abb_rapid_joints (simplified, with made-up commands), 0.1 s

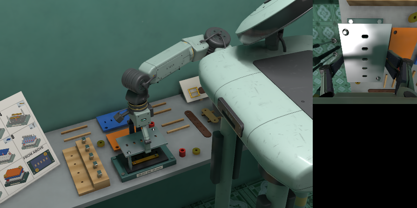R joints 10 109 -78 128 -68 88 22, 420 304 887, 0 0 -100, 99 13 0, 104. Torso joints 593. Base. Camera -632 519 1774, 80 -21 -57, -29 -96 -5
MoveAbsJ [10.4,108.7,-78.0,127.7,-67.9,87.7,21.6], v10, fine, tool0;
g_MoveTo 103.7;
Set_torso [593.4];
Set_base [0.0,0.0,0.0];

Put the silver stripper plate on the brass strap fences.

MoveAbsJ [10.2,108.0,-79.9,128.5,-69.7,86.5,22.0], v80, fine, tool0;
g_MoveTo 89.8;
